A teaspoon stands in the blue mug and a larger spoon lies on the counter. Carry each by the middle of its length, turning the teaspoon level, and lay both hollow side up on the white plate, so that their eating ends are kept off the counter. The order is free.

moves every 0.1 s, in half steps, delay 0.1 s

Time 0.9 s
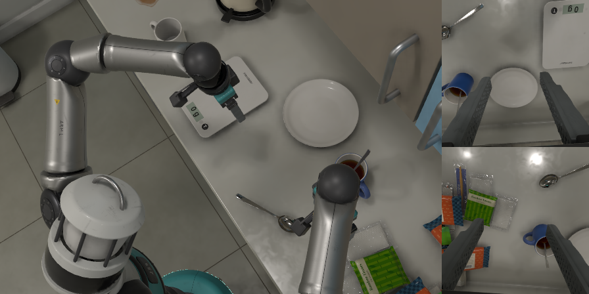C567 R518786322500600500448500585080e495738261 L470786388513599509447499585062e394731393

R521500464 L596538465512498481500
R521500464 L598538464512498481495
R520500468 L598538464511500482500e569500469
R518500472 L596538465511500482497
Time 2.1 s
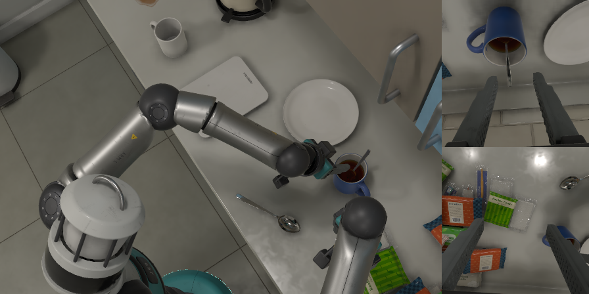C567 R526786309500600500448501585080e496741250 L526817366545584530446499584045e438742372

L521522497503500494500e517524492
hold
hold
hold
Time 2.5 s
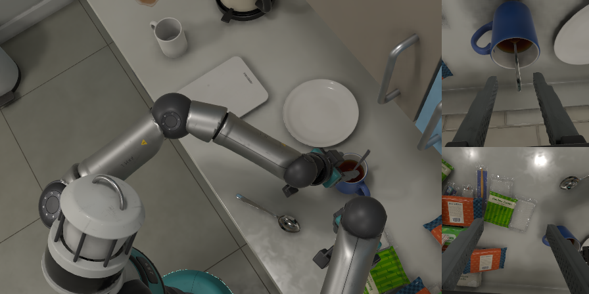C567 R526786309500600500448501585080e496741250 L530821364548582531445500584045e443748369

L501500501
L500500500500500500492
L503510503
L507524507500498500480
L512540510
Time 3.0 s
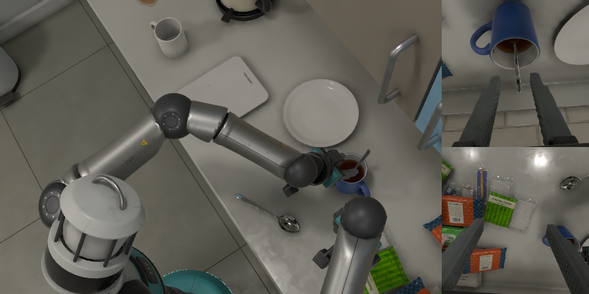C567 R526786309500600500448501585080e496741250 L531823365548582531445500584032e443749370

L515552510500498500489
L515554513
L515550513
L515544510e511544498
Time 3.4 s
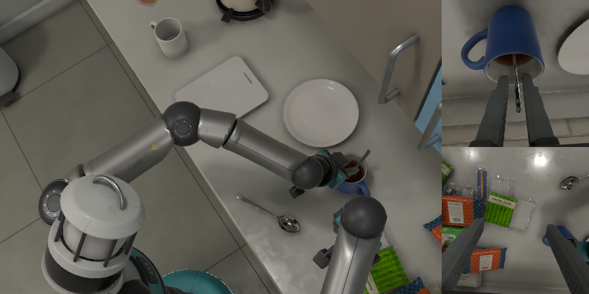C567 R526786309500600499448501585080e496741250 L534833367547582532444500583017e446756369

L514534509e506544503
L511526509e504534502
L510522510e507526496
L507516505
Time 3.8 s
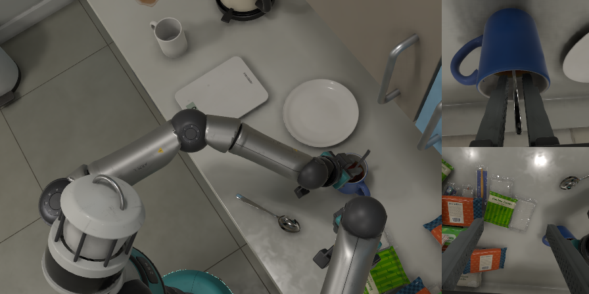C567 R526786309500600499448501585080e496741250 L536840369547582532444500583017e448765368

hold
hold
L500500500500500500483
hold
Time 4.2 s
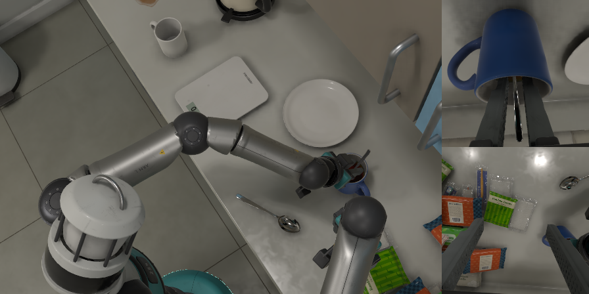C567 R526786309500600500448501585080e496741250 L537842370548582532444500583016e448767368

hold
hold
hold
hold
L500480500
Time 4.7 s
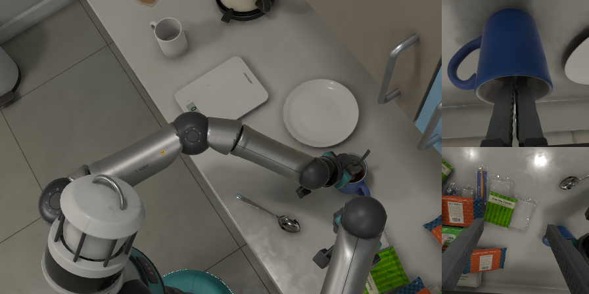C567 R526786309500600499448501585080e496741250 L537842370548582532444500583004e448767368

L500454500
L499426501503500500500
L499408501504504502500
L497402506511518509500
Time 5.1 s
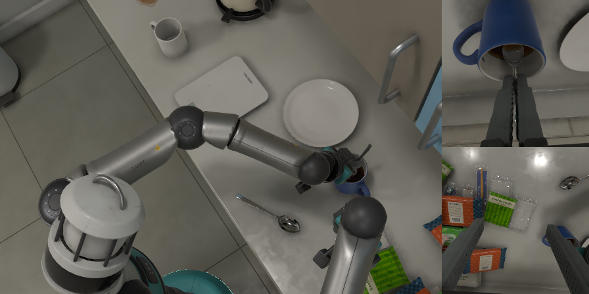C567 R526786309500600499448501585080e496741250 L537830370548582533445499583004e447762369

L495410515521534516500e486452502
L493440525529548522500e487466504
L490474534536558527500e488484511
L489498538538564530500e490496515
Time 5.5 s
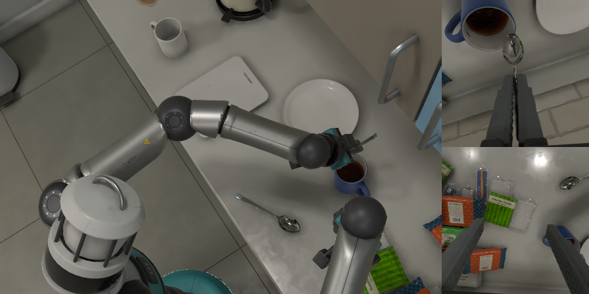C567 R526786309500600500448501585080e496741250 L536815374546582533471479593004e444753370

L489506538538564530500
L490512536538564530500
L489516538538564530500
L490518539538564530500
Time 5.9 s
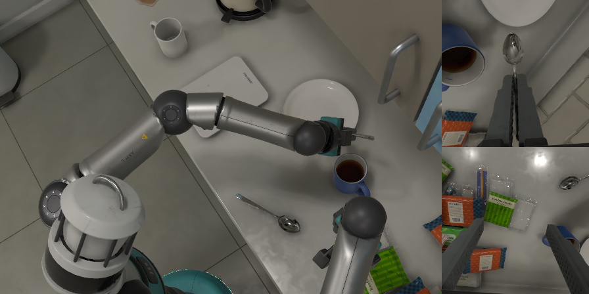C567 R526786309500600500448501585080e496741250 L534816382545582535523452585004e442753374

L487522539537564531500
L489524538538564533500e494508511
L489526538538564533500e495508510
L490532536536564532500e495514510
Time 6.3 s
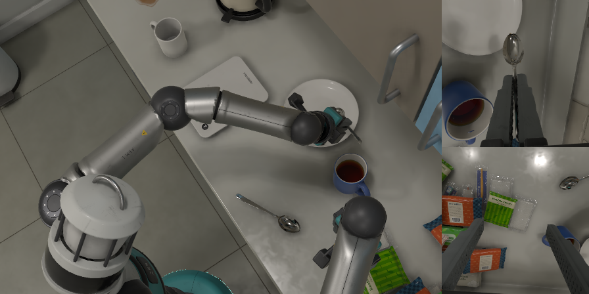C567 R526786309500600500448501585080e496741250 L531821390544582536567443547004e440755377

L490540536536564532500e494520511
L489546538536566532500e497522511
L489548538536566532500e500528511
L490552536534564534500e497540511
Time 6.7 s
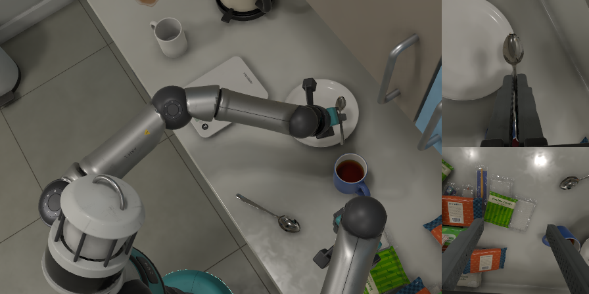C567 R526786309500600500448501585080e496741250 L529830398542583537590457494004e439759379

L490554536534564534500e498542510
L489552535533562532500
L489548532530558529500
L493536525525544524500
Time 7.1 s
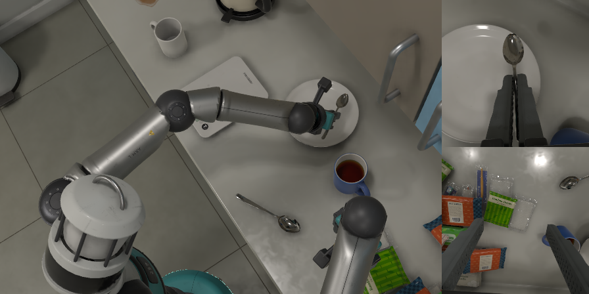C567 R526786309500600500448501585080e496741250 L527841406540583538583485446004e439767381

L497524517518530516500
L498512507508516509500
hold
hold
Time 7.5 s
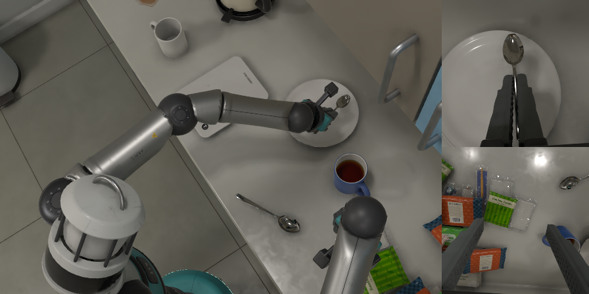C567 R526786309500600500448501585080e496741250 L526846409539583539571500430004e439771381

hold
L499510499
L497522500
Re500500500 L497530500501500499500e499524501
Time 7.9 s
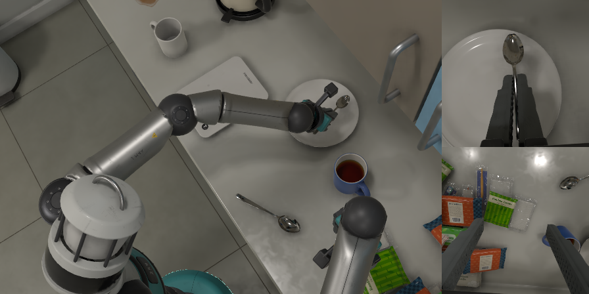C567 R526786309500600500448501585080e496741250 L526847409539583539572500430004e439772381

L499530501
L499526501
L499522501
L499514501
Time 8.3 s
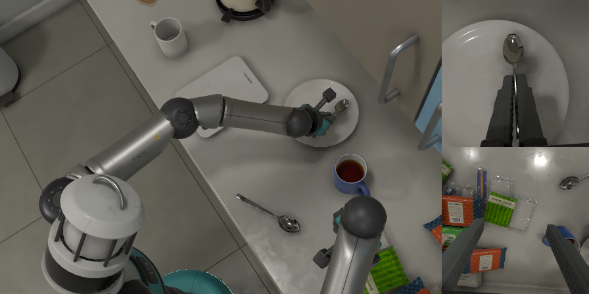C567 R526786309500600500448501585080e496741250 L525853409540583540572499430004e439776381

hold
hold
L500500497
hold
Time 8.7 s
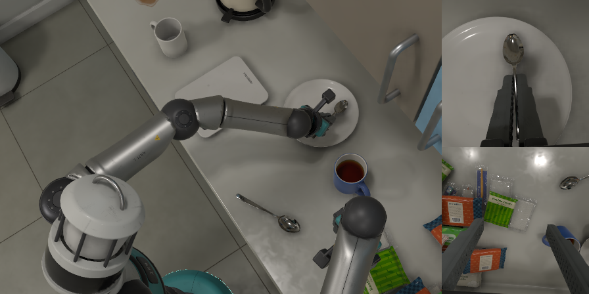C567 R526786309500600500448501585080e496741250 L525854409540583540572499430004e439778381

L500500500500502500517
L500500500
hold
hold
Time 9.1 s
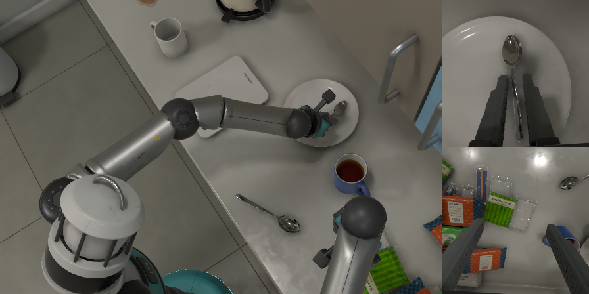C567 R526786309500600500448501585080e496741250 L525854409540583539571499429021e439778381

hold
hold
hold
hold
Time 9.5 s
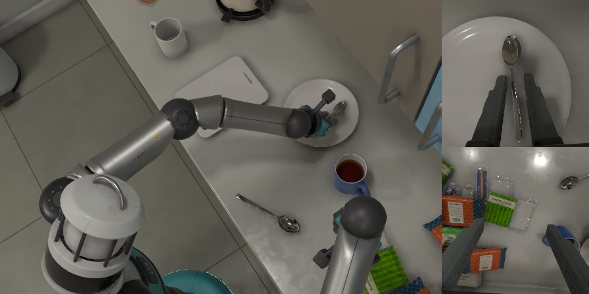C567 R526786309500600500448501585080e496741250 L525854409540583539571499429021e439778381

hold
hold
hold
hold
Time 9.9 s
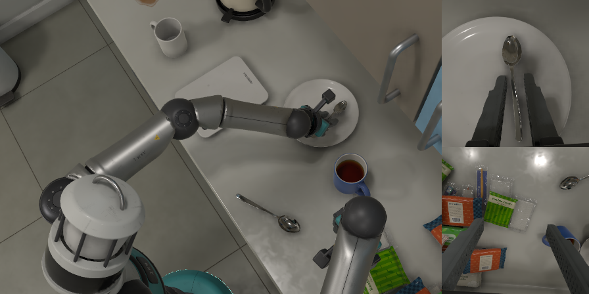C567 R526786309500600500448501585080e496741250 L525854409540583539571499430021e439777381

hold
L495482494500498500500
L488460484499494501500
L473440468493484501500
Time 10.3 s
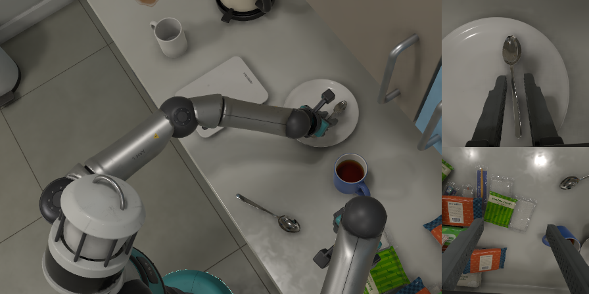C567 R526786309500600499448501585080e496741250 L524852408539583540572499430021e439776382

L462436450486472502505
L453456437479454503500
L446482427476438506505e510472485
L445498423477430508500e521484475
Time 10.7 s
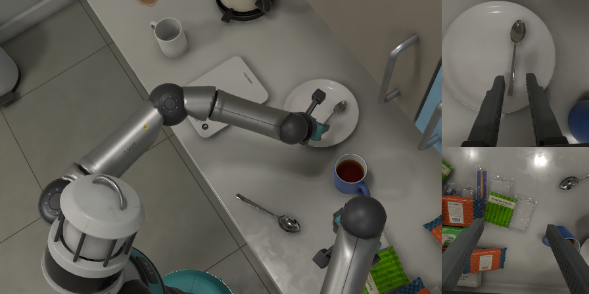C567 R526786309500600499448501585080e496741250 L516841397527588539587494452029e436766384

L445502423480430508503e524488473
L446504424486428508500
L445504426490428510503
L445504423494428508500
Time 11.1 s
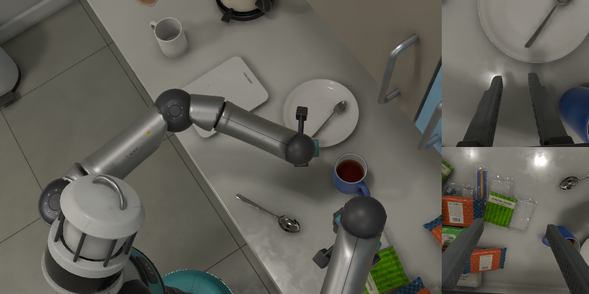C567 R526786309500600499448501585080e496741250 L504841381503593536600496503035e440763379

L445504423498428510500
L442506420502428511500e527504461
L441510419508428512503
L441516418514432512500
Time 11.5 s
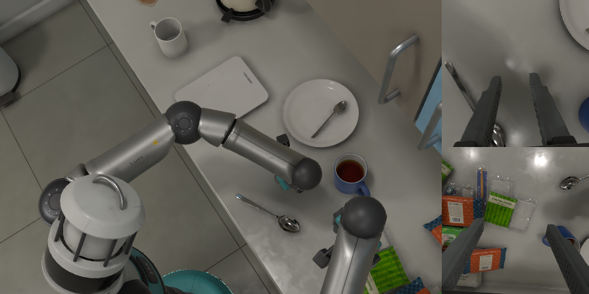C567 R526786309500600499448501585080e496741250 L491842365478593531585502553038e445764372

L442520420514438512500
L456518437511452509500
L469514458508468506500
L484508480504484504500
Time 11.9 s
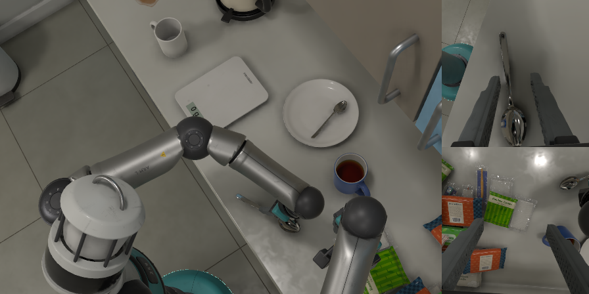C567 R526786309500600499448501585080e496741250 L481845350460587527557501582038e449768365

hold
L500502500
hold
hold
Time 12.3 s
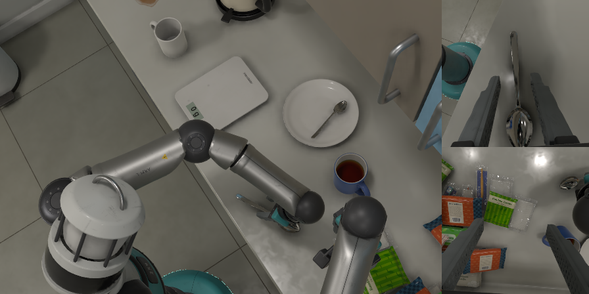C567 R526786309500600499448501585080e496741250 L479846348457586526553501585038e450769364

hold
L504512499501502499492e505500490
L506526497501502499486
L504536496
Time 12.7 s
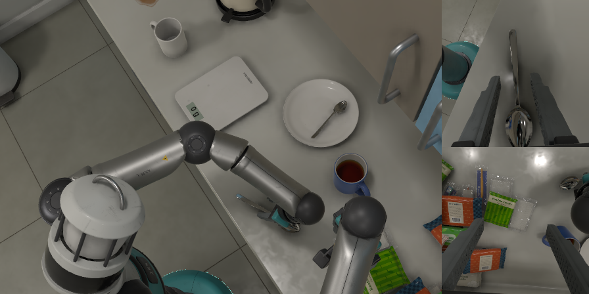C567 R526786309500600499448501585080e496741250 L480848348458587527554500584033e451769363

L503540497500502500494
L503534500
L503526500
L500514500
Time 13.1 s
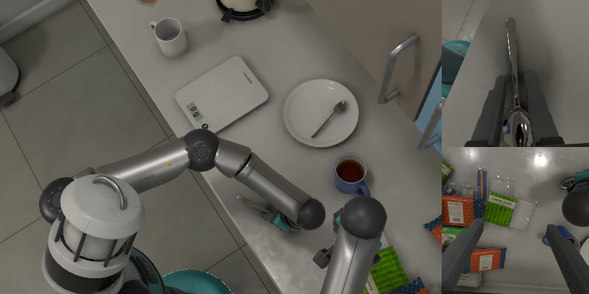C567 R526786309500600500448501585080e496741250 L480855348458586528555500584022e452774361

hold
hold
hold
L500500500500500500478
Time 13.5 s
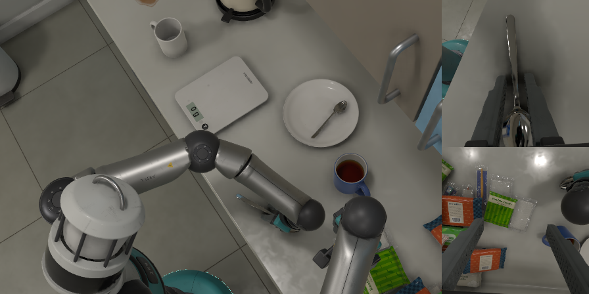C567 R526786309500600500448501585080e496741250 L480857348458587528555500584022e452775361

hold
hold
hold
hold
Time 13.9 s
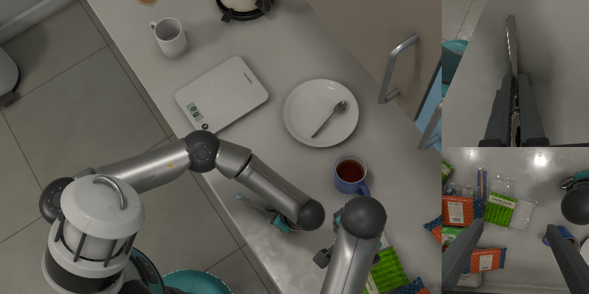C567 R526786309500600500448501585080e496741250 L480857348458587528555500584006e452775361

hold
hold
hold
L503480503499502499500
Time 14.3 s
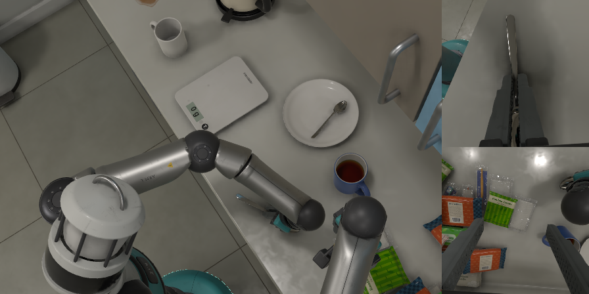C567 R526786309500600500448501585080e496741250 L480857348458587528555500584006e452775361

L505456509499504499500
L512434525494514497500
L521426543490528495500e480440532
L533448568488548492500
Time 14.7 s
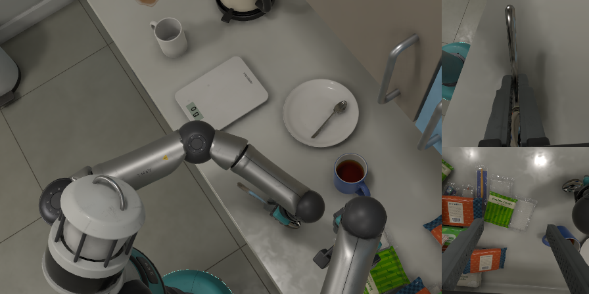C567 R526786309500600500448501585080e496741250 L482846352462588528561501579007e450770364

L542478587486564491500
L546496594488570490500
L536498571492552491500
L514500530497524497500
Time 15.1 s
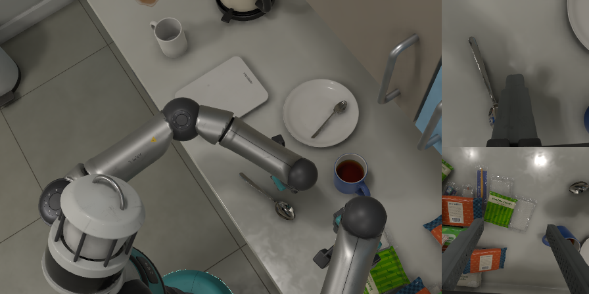C567 R526786309500600500448501585080e496741250 L491841369482593532589502545000e444763374

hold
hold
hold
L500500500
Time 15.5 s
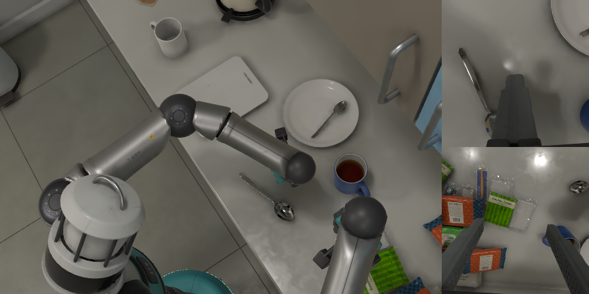C567 R526786309500600500448501585080e496741250 L492842371484593532592502540000e442763376

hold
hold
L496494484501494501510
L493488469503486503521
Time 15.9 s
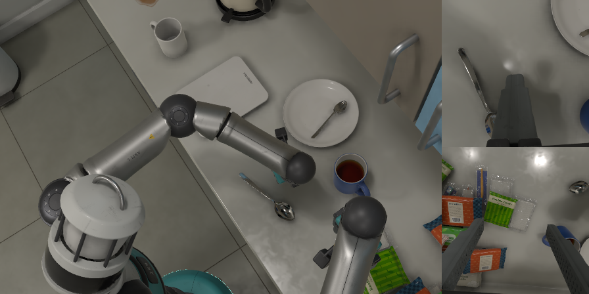C567 R526786309500600499448501585080e496741250 L492841371484593532592502540000e442763376

L483488467507476505500
L470496473511468506528
L460510477512464508500
L457522477512464508512
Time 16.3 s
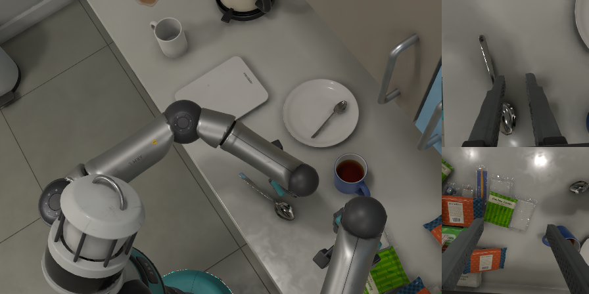C567 R526786309500600499448501585080e496741250 L487840364475591534582502557030e445762372

L464530479511470506500
L475530482508480506500
L488520490506490503500
hold
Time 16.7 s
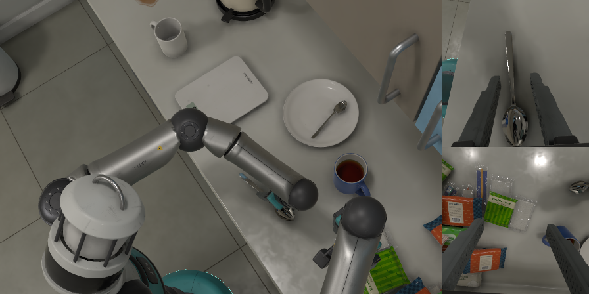C567 R526786309500600499448501585080e496741250 L480846360464587535570500572037e447767370

hold
hold
L500512497497502500493
L499526496497502500486e503506494
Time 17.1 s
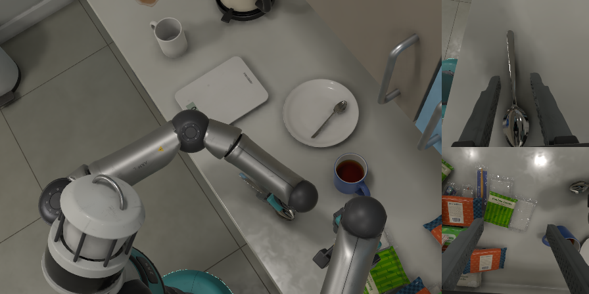C567 R526786309500600500448501585080e496741250 L480846360464586535570500572037e447767369

L497536494e506516492
L500538494500502500500
L500534497
L499528501
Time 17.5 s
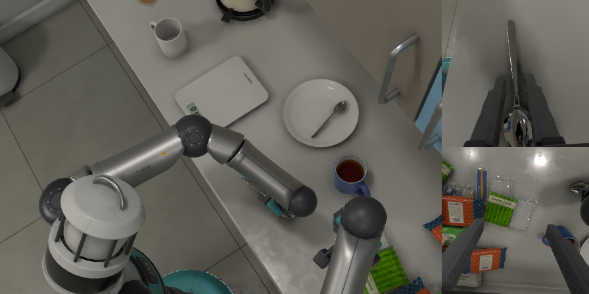C567 R526786309500600500448501585080e496741250 L480854359464587535571501571023e448771368

L500514500
hold
hold
L500500500
